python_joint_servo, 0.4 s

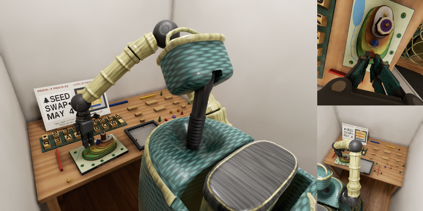R joints 140 -3 51 109 -39 -49 -22, 557 185 100, -1 0 -100, -100 -7 1, 12. Torso joints 516. Base. Camera -219 348 740, 69 -54 -49, -59 -80 5
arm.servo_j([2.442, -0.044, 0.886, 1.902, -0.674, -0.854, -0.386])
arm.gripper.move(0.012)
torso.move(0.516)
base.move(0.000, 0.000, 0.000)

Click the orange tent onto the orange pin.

arm.servo_j([2.439, -0.047, 0.882, 1.905, -0.681, -0.844, -0.380])
arm.gripper.move(0.000)
